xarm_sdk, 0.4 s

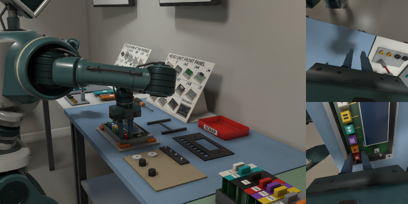R 346 -157 42, 0 0 -100, 98 -20 0, 25. L 401 353 130, -1 0 -100, 19 98 0, 23. Base. Camera -311 -1129 507, 61 75 -27, 78 -63 0
right.set_servo_cartesian([345.8, -156.9, 42.3, 179.9, 0.0, 78.4])
right.set_gripper_position(194)
left.set_servo_cartesian([401.4, 353.4, 130.2, -179.8, -0.3, 168.9])
left.set_gripper_position(180)
base.move(0.0, 0.0, 0.0)

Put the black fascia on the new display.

right.set_servo_cartesian([345.6, -156.8, 56.3, 179.7, 0.0, 78.4])
right.set_gripper_position(503)
left.set_servo_cartesian([401.3, 353.4, 130.2, -179.8, -0.3, 168.9])
base.move(-0.2, -0.2, 0.0)
